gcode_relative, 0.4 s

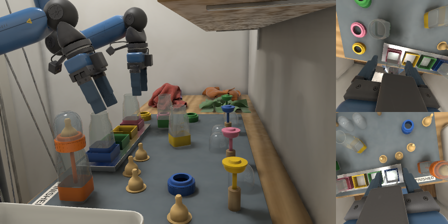R 430 -139 170, 38 0 -93, -1 -100 0, 60. L 439 139 156, 0 0 -100, 3 -100 0, 78. Base. Camera 700 -764 306, -18 95 -24, 98 17 -5

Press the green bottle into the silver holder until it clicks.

T1 G91 G1 X81.0 Y-44.5 Z-3.3 A-0.2 B-6.3 C-2.1 S60.3
T2 G91 G1 X57.2 Y41.7 Z-6.0 A-0.2 B0.2 C2.5 S78.1
